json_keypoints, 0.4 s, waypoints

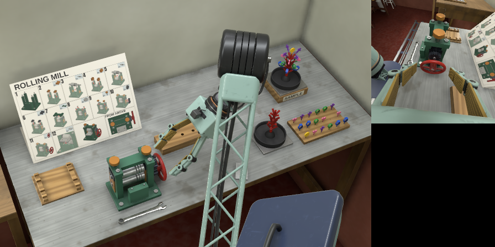R -158 -593 98, 70 -3 -71, -3 -100 1, 113. Base. Camera 411 469 1611, -34 -58 -74, -88 47 4
{"arm": {"points": [-242.1, -589.1, 183.9, -156.0, -526.1, 97.5, -160.4, -659.4, 98.9]}, "base": [0.0, 0.0, 0.000]}

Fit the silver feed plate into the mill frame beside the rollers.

{"arm": {"points": [-266.8, -571.3, 235.7, -187.6, -524.6, 141.4, -197.7, -632.6, 141.8]}, "base": [0.1, 0.0, 0.000]}
